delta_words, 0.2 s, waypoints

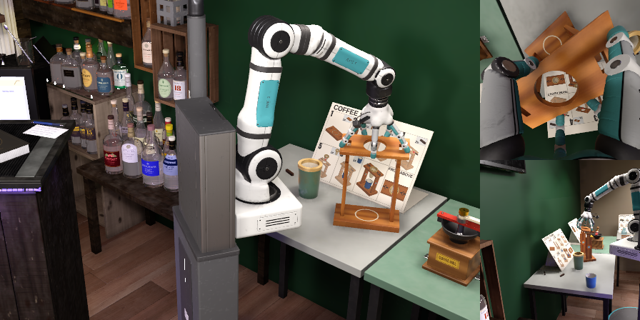R 441 824 1845, 7 98 19, 23 -20 95, 108, tips 0 -65 147, 101 -34 138, 35 49 146, -35 49 147, -102 -34 138. Base. Camera 1110, 0 43 90, 100 -1 0

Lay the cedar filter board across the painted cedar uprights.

R left 5 down 5 near 4 ccw 1 tipleft 1 close 15t500525497i494502504m499479497r498483498l506502504 B500500500
